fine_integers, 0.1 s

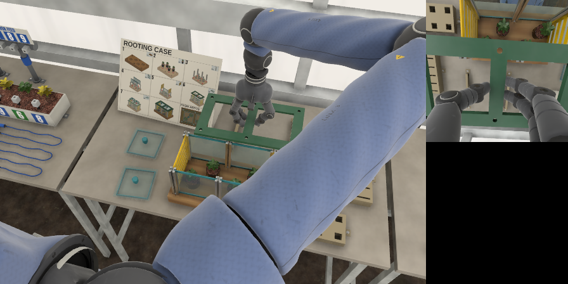R 798 -245 241, 1 0 -100, -3 100 0, 24, tips 0 -23 175, 15 23 177, -15 23 177. Base. Camera 31 -343 1111, 59 17 -79, 27 -96 -1
79838,-24528,24101,-435,31284,-43,2356,0,-2333,17522,1517,2271,17746,-1517,2275,17722,0,0,0

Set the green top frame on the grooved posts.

74564,-22826,23746,-437,31446,103,897,0,426,16309,1517,-28,16845,-1517,104,16966,2,0,-2
